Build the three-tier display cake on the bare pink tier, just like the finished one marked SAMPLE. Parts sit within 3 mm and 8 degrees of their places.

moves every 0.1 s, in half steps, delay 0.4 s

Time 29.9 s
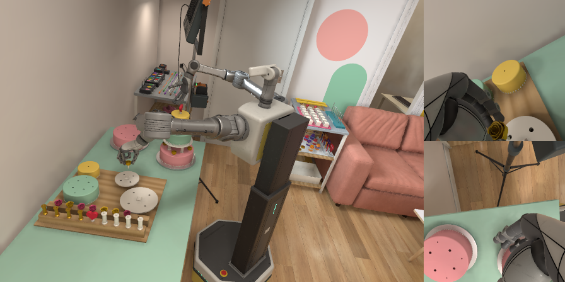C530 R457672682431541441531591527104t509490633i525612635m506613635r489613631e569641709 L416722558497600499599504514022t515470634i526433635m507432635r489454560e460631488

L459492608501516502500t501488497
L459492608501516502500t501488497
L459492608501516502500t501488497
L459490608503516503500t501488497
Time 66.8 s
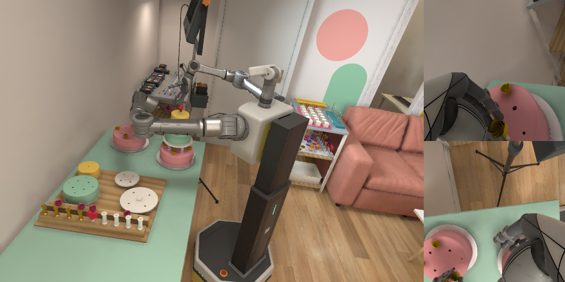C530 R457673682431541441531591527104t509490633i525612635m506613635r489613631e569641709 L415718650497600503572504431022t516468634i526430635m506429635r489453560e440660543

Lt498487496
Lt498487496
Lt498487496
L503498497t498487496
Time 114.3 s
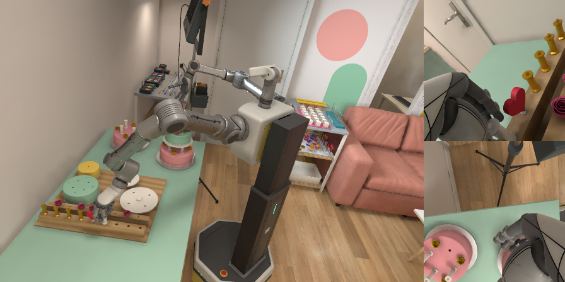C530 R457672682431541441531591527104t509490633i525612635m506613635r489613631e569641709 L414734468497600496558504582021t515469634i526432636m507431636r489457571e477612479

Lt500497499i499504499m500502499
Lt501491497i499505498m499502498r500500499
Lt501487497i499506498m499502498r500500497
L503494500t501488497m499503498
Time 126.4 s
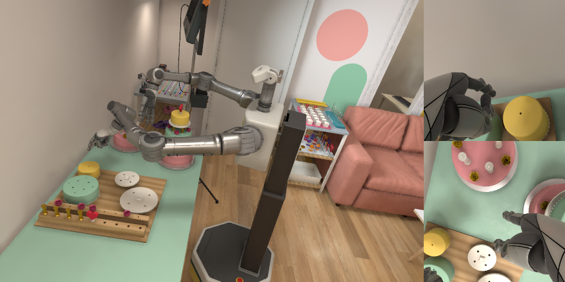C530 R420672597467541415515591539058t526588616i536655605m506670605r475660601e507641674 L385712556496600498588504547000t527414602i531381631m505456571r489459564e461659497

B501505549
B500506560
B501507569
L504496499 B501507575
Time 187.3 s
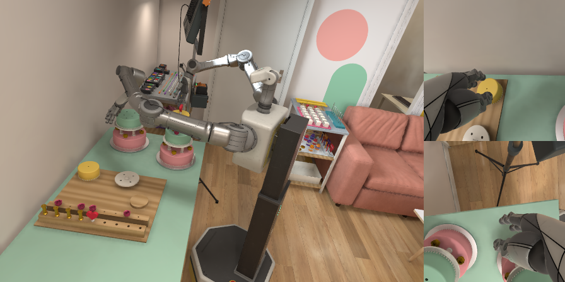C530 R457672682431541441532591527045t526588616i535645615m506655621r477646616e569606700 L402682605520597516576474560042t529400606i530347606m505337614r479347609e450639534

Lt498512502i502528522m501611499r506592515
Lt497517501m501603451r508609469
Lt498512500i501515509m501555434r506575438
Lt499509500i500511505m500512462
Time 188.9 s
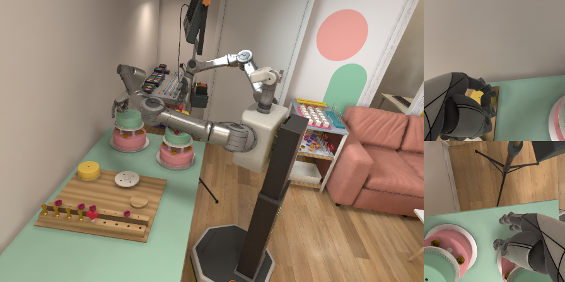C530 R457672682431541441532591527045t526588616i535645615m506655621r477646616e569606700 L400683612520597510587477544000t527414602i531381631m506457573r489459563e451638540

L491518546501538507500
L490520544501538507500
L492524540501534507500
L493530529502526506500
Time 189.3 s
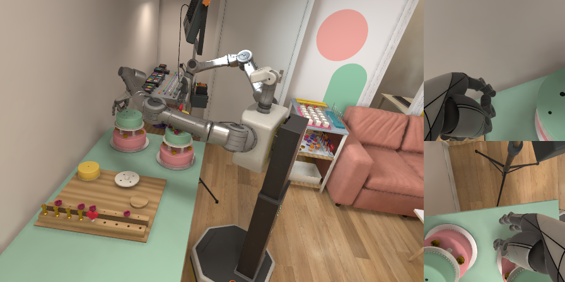C530 R457672682431541441532591527045t526588616i535645615m506655621r477646616e569606700 L397687621519598503596481519000t527414602i531381631m505457571r489459563e453640546

L497538518503518503500
L498542507
L501542502
L502540496501500502500
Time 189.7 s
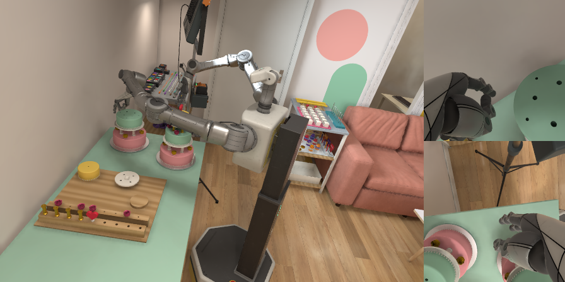C530 R457672682431541441532591527045t526588616i535645615m506655621r477646616e569606700 L395692630515599498599485494000t527415602i531381631m505457571r489459563e455643552

L503536495
L502520496
hold
hold
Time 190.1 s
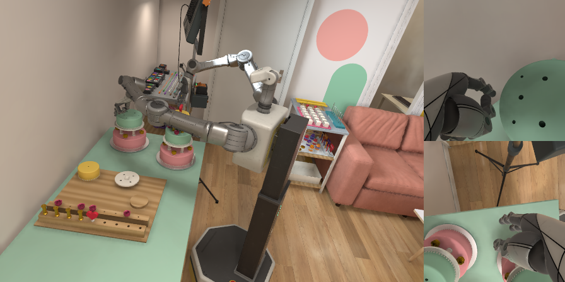C530 R457672682431541441532591527045t526588616i535645615m506655621r477646616e569606700 L394700632514599498598486488000t527415602i531381631m505457571r489459563e455648552

hold
hold
hold
L502498493
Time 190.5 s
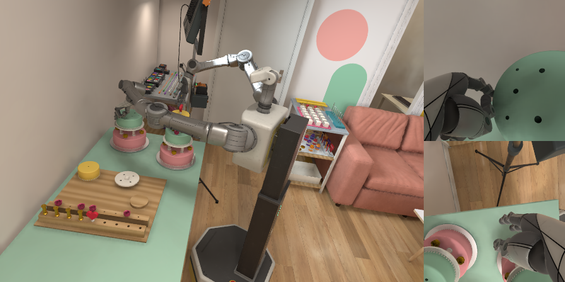C530 R457672682431541441532591527045t526588616i535645615m506655621r477646616e569606700 L394704632514599498598486488000t527415602i531381631m505457571r489459563e454650552

hold
L502498493
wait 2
L506498501
L511498504
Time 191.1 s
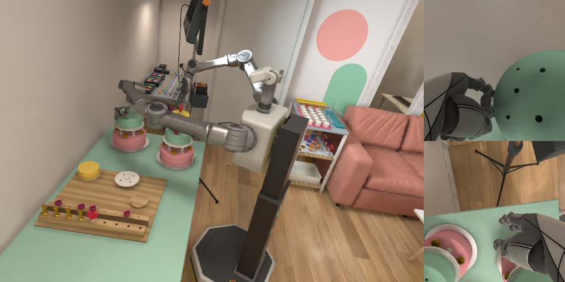C530 R457672682431541441532591527045t526588616i535645615m506655621r477646616e569606700 L394704632514599498598486488000t527415602i531381631m505457571r489459563e454650551

L511498504
L507498502
L506498501
hold
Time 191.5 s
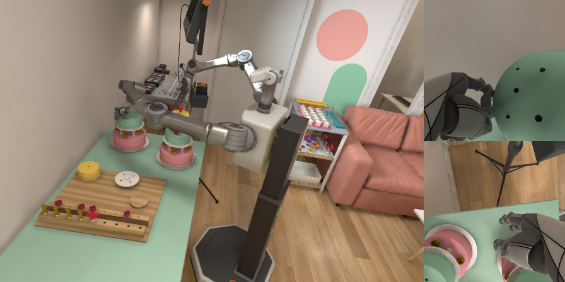C530 R457672682431541441532591527045t526588616i535645615m506655621r477646616e569606700 L395704632514599498598486488000t527415602i531381631m505457571r489459563e454650552

hold
L503498497i501501501
hold
Li501502501
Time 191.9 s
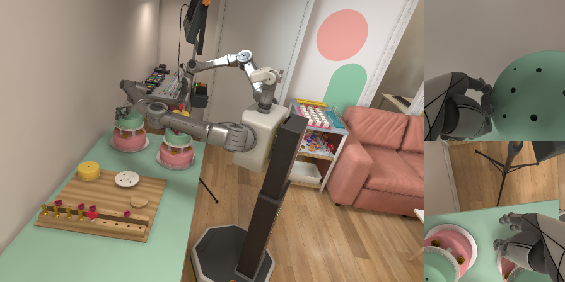C530 R457672682431541441532591527045t526588616i535645615m506655621r477646616e569606700 L396704633514599498598486488000t527415602i531380631m505457571r489459563e455650552

L501498494i501502500
L498498491i501501500
L498498491i501501500
Li499500500
Li499500500
hold
L501496494
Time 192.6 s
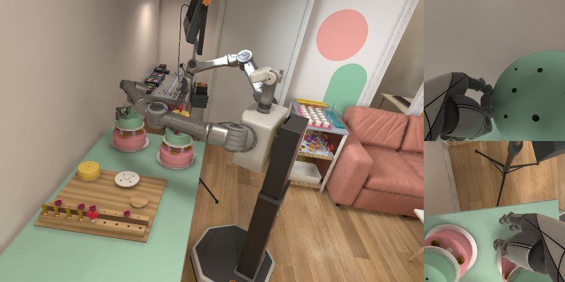C530 R457672682431541441532591527045t526588616i535645615m506655621r477646616e569606700 L395704633514599498598486488000t527415602i532381631m505457571r489459563e454650552

L496482488
L491468476501498502500
L498464456501492504500
L511468434501486507500e480496434
L522472413500478510500e476498416
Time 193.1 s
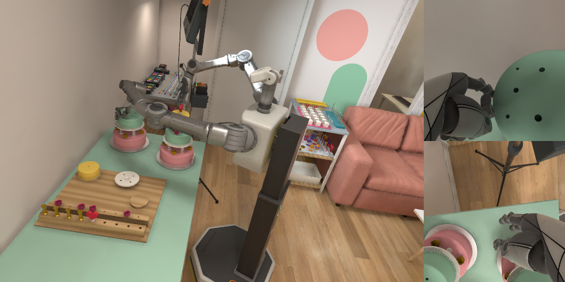C530 R457672682431541441532591527045t526588616i535645615m506655621r477646616e569606700 L394703632514599498598486488000t527415602i531382631m505457571r489459563e454649551

L526474399500474510500
L527476396499472508500
L527474403499474508500
L524482421498480507500
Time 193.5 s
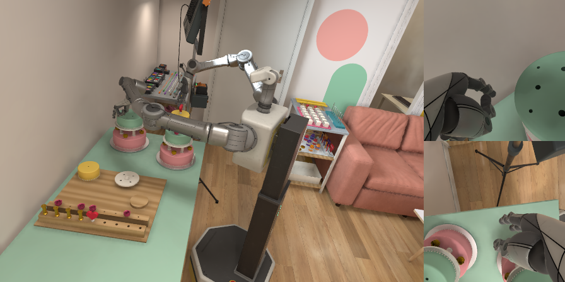C530 R457672682431541441531591527045t526588616i535645615m506655621r477646616e569606700 L395697620508600500600492498000t527415602i531382631m505457571r489459563e450647537

L517486445497486505500
L510492471497492503500
L504496489
hold
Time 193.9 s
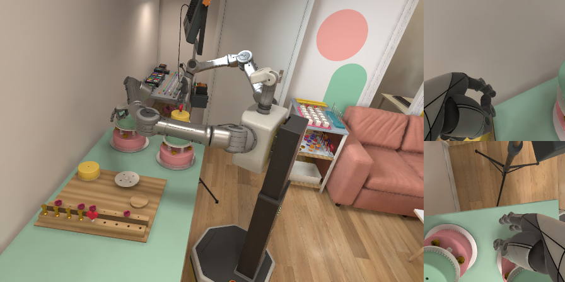C530 R457672682431541441532591527045t526588616i535645615m506655621r477646616e569606700 L400692601501600501599499515000t527415602i531382631m505457571r489459563e448643519

hold
hold
hold
hold
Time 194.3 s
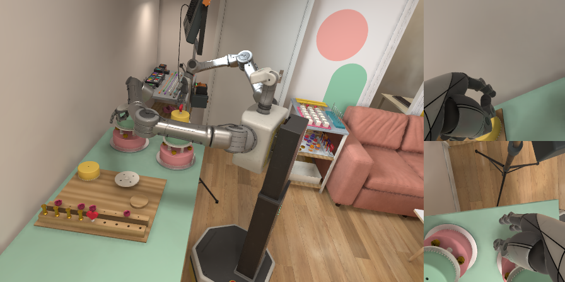C530 R457672682431541441532591527045t526588616i535645615m506655621r477646616e569606700 L401692598500600500598500518000t527415602i531382631m505457571r489459563e448642517

L503500500
hold
hold
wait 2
Lt498507509i499501501m500501503
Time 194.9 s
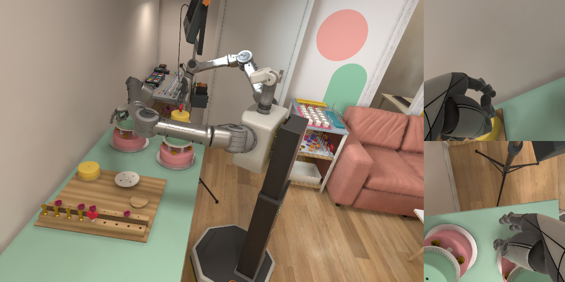C530 R457672682431541441532591527045t526588616i535645615m506655621r477646616e569606700 L401692598500600500598500518000t527415602i531382631m505457571r489459563e448643517

Lt493529526i498503502m500499525r500500501
Lt487559533i496505503m500473555r500499504
Lt485582522i496505503m501438559r500498507
Lt489561508m501440537r500498507
Lt494539497m501460509
Lt498517496m501481500
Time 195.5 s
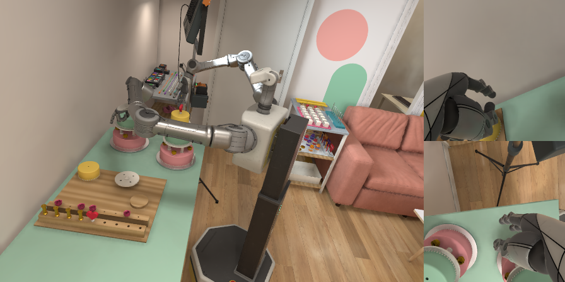C530 R457672682431541441532591527045t526588616i535645615m506655621r477646616e569606700 L401692598500600500598500518005t520441627i529384633m505456598r489459565e448643517

Lt499509498
hold
hold
R499498496 L501498492500498500500 B500500499
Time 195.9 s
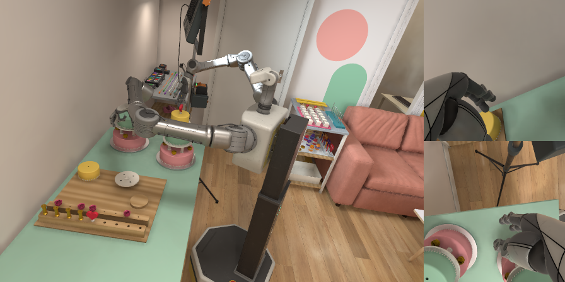C530 R457672682431541441532591527045t526588616i535645615m506655621r477646616e569606700 L401692598500600500598500518100t509506634i526387635m506393635r489457571e448643517

R494498489 L499498486 B500500496
R489498483501498502500 L498498478500496500500 B500500493
R484498480501496502500 L497498471500496500500 B500500490
R480498475500494500500 L497498464500494500500 B500500487
R476498470500492500500 L493498457500494500500 B500500485
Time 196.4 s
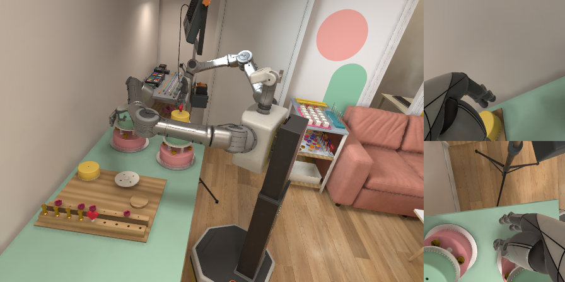C530 R456672682431541441532591527045t526588616i535645615m506655621r477646616e569606700 L401692597500600500598500519104t509510633i526387635m507388635r489457571e448642517

R472498466500492500500e456504487 L494498451500494500500 B500500482
R469498461500492500500e455504485 L492496445500492500500e501506463 B501500481
R466496458498492501500e452506482 L492498442500492500500 B501501479
R463500455500492500500e451512481 L491500438500490500500 B500501478
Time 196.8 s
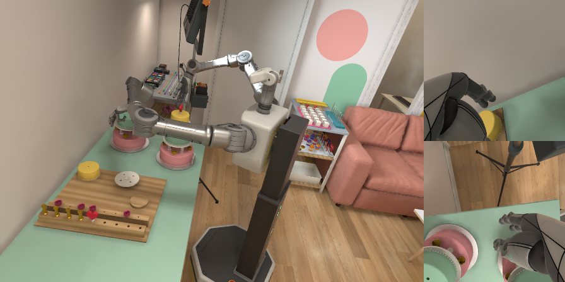C530 R456672682431541441531591527045t526588616i535645615m506655621r477646616e569607699 L401692598500600500598500519104t509510633i526387635m507388635r489457571e447642516

R462498453500492500500e449512482 L490498436500490500500 B500500476
R461496452501490502500e448512480 L490496434500490500500 B500500476
R463498455500490503500 L494496435499490498500 B500500475
R462500456500490500500 L491500435499490498500 B500500476
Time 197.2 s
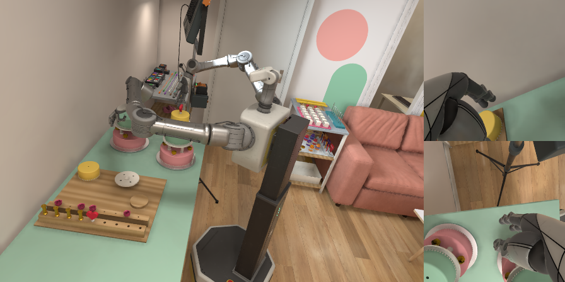C530 R456672682431541440531591526045t526588616i535645615m506655621r477646616e568607697 L401692597500600500598500519104t509510633i526387635m507388635r489457571e444643515

R463498455500492500500 L491498438500490500500 B501500476
R463498455500492500500 L491498438500490500500 B501501477
R464498459500492500500 L492498442500492500500 B500501478
R470498463500492500500 L492498445500492500500 B500500481
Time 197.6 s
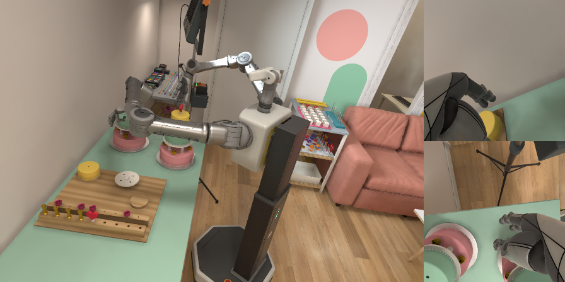C530 R456672681431541440531591527045t526588616i535645615m506655621r477646616e569609695 L401692597500600500598500519104t509510633i526387635m507388635r489457571e442641515

R474496465498494501500 L495496453500494500500 B500500482
R479498471500494503500 L497496458499494498500 B500500484
R482500478501494502500 L496498467497494500500 B500500487
R485498481e470506486 L499498473 B500500490
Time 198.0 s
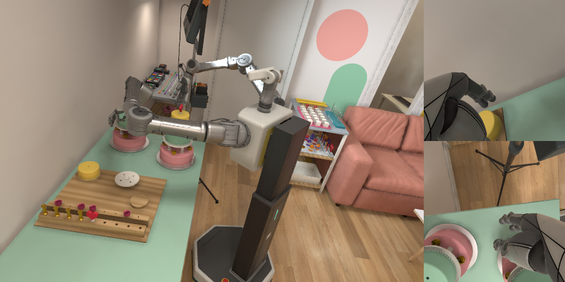C530 R456672681431541441532591527045t526588616i535645615m506655621r477646616e569610693 L401692597500600501598500519104t509510633i526387635m507388635r489457571e441640515

R489496486500498500500e477504488 L499498480500498500500 B500500492
R497498490 L500498487500498500500 B500500495
R502498496
hold
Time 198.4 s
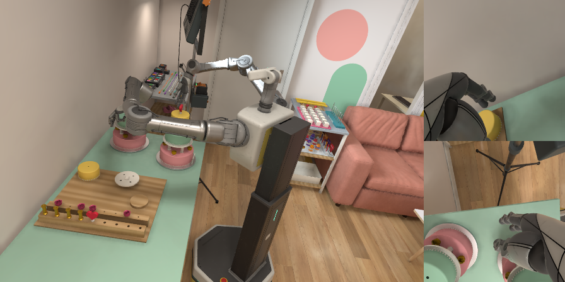C530 R456672681431541440531591527045t526588616i535645615m506655621r477646616e569611691 L401692597500600500598500519104t509510633i526387635m507388635r489457571e440639515

hold
hold
L505498496t500498501
L510504477500496500500t501494501i500504501m500504500
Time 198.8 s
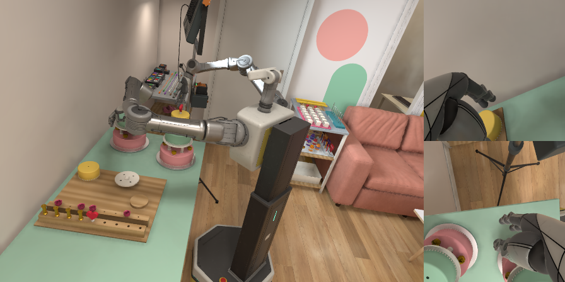C530 R456672681431541441531591527045t526588616i535645615m506655621r477646616e569611691 L401692597500600500598500519104t509510633i526387635m507388635r489457571e440639515

L518512455500490500500t501491501i500507501m500507500
L525520429500486500500t502490500i500510500m500510500
L529526409498482501500t501493500i500510499m500511500
L533528398498480501500i500510500m500511500
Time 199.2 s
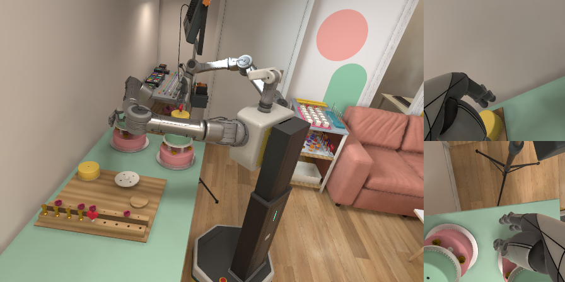C530 R456672682431541441531591527045t526588616i535645615m506655621r477646616e569611691 L401693596500600500598500520104t509509633i526389635m507388635r489457571e440639514

L534530395500480500500t501498499i500509500m500511500
L534530395500480500500t501494500i500510500m500511500
L532530394498480501500t501491500i500511500m500511500
L534530395498480501500t502490500i500511500m500511500
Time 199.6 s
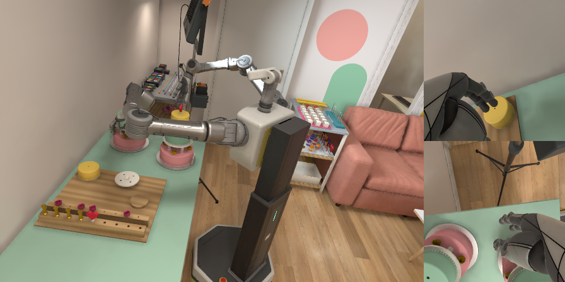C530 R456672681431541441531591527045t526588616i535645615m506655621r477646616e569611691 L406698578499600500595501532080t511498634i526402635m507402635r489457571e444638500

L534532395497480500500t502490500i500511500m500506500
L534532395499480498500t502490500i500505500m500505500
L534530395499478498500t502490500i500504500m500504500
L532528397498478501500t500492499i499505499m500506499r500500499
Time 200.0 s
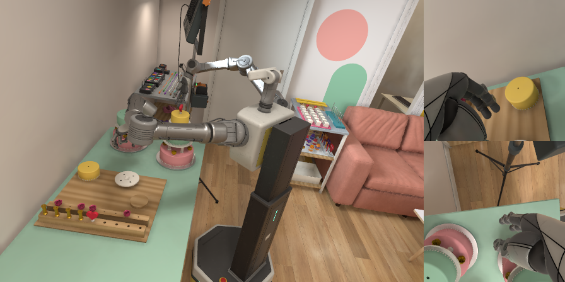C530 R456672681431541441531591527045t526588616i535645615m506655621r477646616e569611691 L413705557498600500590502544058t512490634i526415636m507416635r489457571e452634485

L534530395498480501500t500501500i500501500m500501500r500499500
L534530395498480501500t500500501r500499500
L534530395498480501500t500496500i500501500m500501500r500500501
L532530397497480500500t501482497i499508499m500508498r500500497
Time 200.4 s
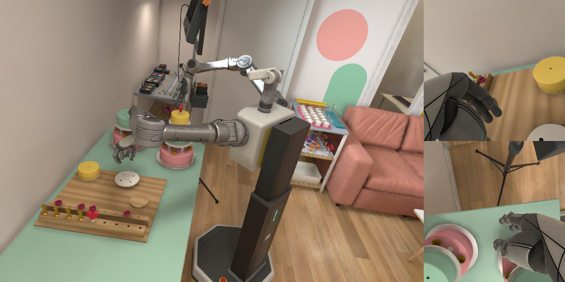C530 R456672681431541441531591527045t526588616i535645615m506655621r477646616e569611691 L419712535498600499582502557039t514478634i526423635m507422635r489457571e461628473

L532530397499480498500t500498500i500500499m500501500r500501500
L532530397500478500500i500497500m500497500
L534530395498478501500m500495501
L532530400498480501500
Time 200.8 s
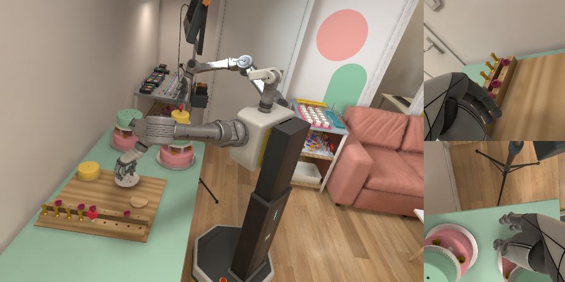C530 R456672681431541441531591527045t526588616i535645615m506655621r477646616e569612691 L426719514497600498573503568031t515473634i525426635m507425635r489456571e471620465

L530530406498482501500e520490489
L523532430497486500500
L516530456497492500500
L509518480
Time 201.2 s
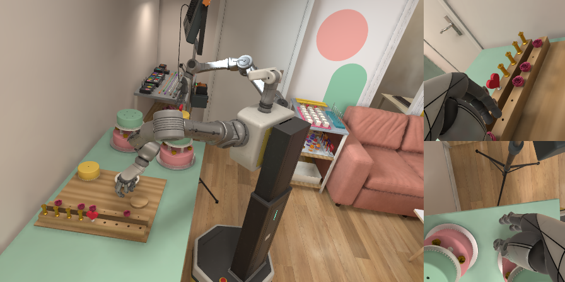C530 R456672681431541441531591527045t526588616i535645615m506655621r477646616e569612691 L432726492497600497562504578037t514475634i525423635m507422635r489457571e478613463

hold
hold
hold
L503498500
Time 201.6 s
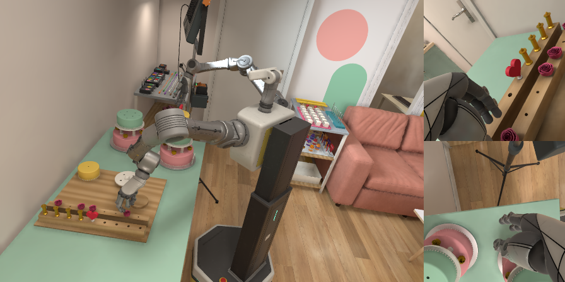C530 R456672681431541441531591527045t526588616i535645615m506655621r477646616e569612691 L435732482498600496557504582037t514476634i525423635m507422635r489457571e479613462

hold
L501500502
L501498504
L503498503
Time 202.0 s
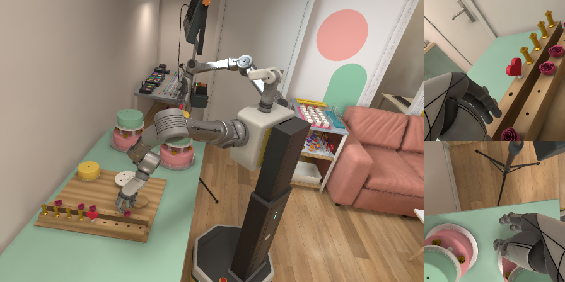C530 R456672681431541441531591527045t526588616i535645615m506655621r477646616e569611691 L435731482498600496557505582037t514476634i525423635m507422635r489457571e479613462

hold
hold
L503516500
L502532499
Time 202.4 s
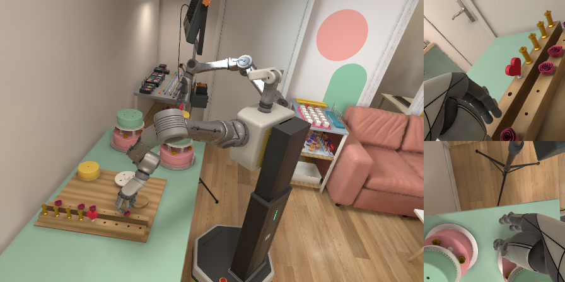C530 R456672681431541441531591527045t526588616i535645615m506655621r477646616e569612691 L435732482498600496557505582037t514476634i525423635m507422635r489457571e479613462

L502540499
L502536499
L504522499
hold
hold
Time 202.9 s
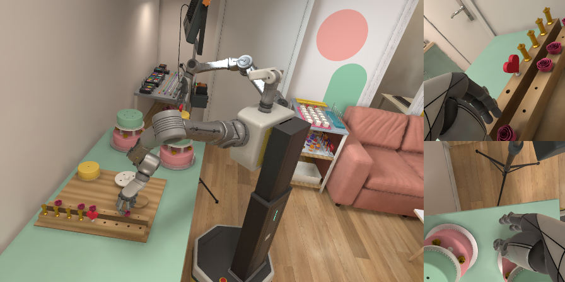C530 R456672681431541441531591527045t526588616i535645615m506655621r477646616e569612691 L435736482498600496557504582037t514476634i525423635m507422635r489457571e475617463

Lt501497499m500501500
Lt501493499i500504500m500504500
Lt501494500
Lt500497500m500504500
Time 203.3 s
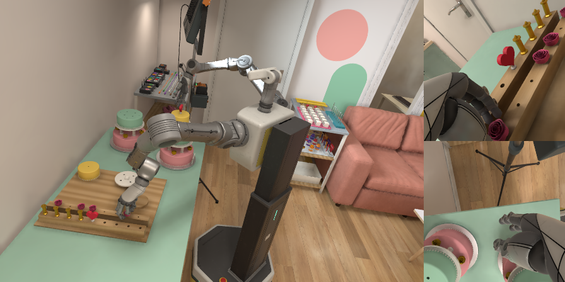C530 R456672681431541441531591527045t526588616i535645615m506655621r477646616e569611691 L435740482498600496557504582037t514476634i525423635m507422635r489457571e473619463

Lt500498500i500504500m500504500
Lt500497500m500504500
L503498500i500504500m500504500
Lt500501500i500499500m501500500
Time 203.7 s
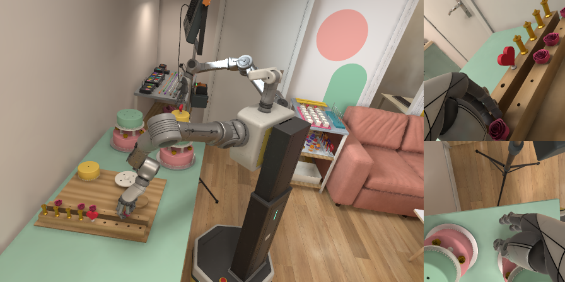C530 R456672681431541441531591527045t526588616i535645615m506655621r477646616e569612691 L435740482498600496557505582028t515470634i525426635m507426635r489457571e473619463

Lt500496499i500501500m500502499r500500499
Lt501491497i500504499m500504498r500500497
L503494500t501487497i499506499m499506498
L503476500t501489497r500500497
L503452503t501489497i499506498r500500497
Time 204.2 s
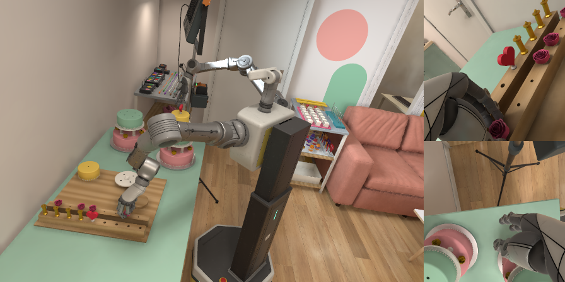C530 R456672681431541441531591527045t526588616i535645615m506655621r477646616e569611691 L435740482498600496557505582025t515470634i525428635m507429635r489457571e473619463

L500432513501502502500t501489497i499507498m500506498r500500497
L494424528501504502500t501489497r500500497
L484434559500510500500t501489497r500499497
L474450585500514500500t500489497r500499497
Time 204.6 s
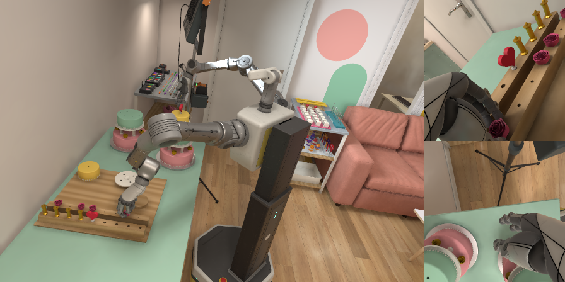C530 R456672681431541441531591527045t526588616i535645615m506655621r477646616e569611691 L435738482498600496557505582022t516468634i525429635m506430635r489457568e476616463

L469464605500516500500t500489497r500499497
L467470609500516500500t500489497r500499498
L470470609502518499500t500489497r500499498
L470470609502518499500t500489497r500498499
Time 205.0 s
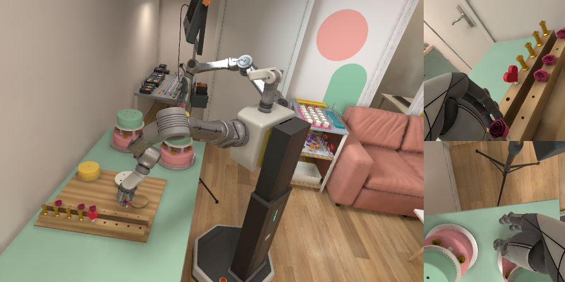C530 R457672681431541441531591527045t526588616i535645615m506655621r477646616e569612691 L433724491497600496560505580022t516468634i525429635m507430635r489456564e479613462

L472470608501518502500t500489497
L470472609501518502500t500489497
L469470608501518502500t500489497
L469470608500518500500t500489497
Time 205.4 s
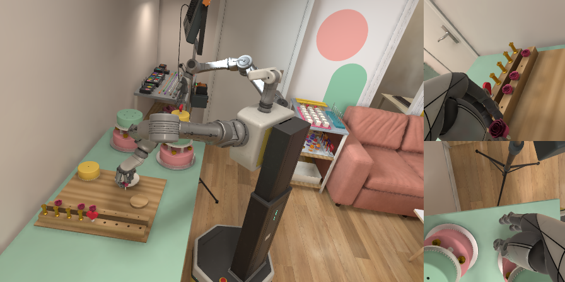C530 R456672681431541441531591527045t526588616i535645615m506655621r477646616e569611691 L425718513498600497570504572022t516468634i525429635m507430635r489455561e469621466

L470470609500518500500t500489497e443542567
L470472609501516502500t500489497e447534571
L470470609501516502500t500489497
L470470606501518502500t500489497
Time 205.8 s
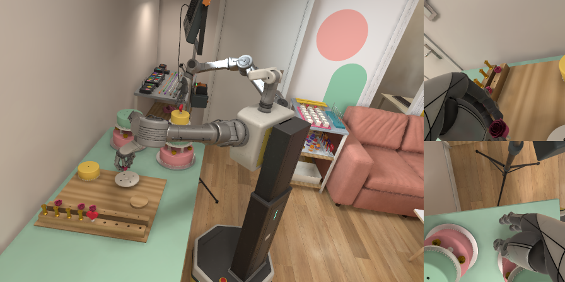C530 R456672681431541441531591527045t526588616i535645615m506655621r477646616e569611691 L418712535497600497578504563022t516468634i525429635m507430635r489454561e458631476

L470470606501518502500t500489497
L470470606501518502500t500489497
L470470606501518502500t500489497
L469470608501518502500t500489497
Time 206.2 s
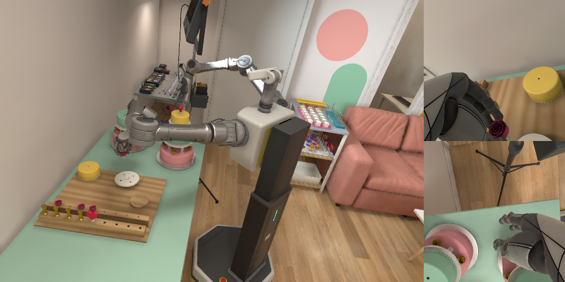C530 R456672682431541441531591527045t526588616i535645615m506655621r477646616e569611691 L412706557497600497585504553022t516468634i525429635m507430635r489454561e448637491

L469470608501518502500t500489497
L470470609501518502500t500489497
L470470606501516504500t500489497
L470470606503516503500t500489497
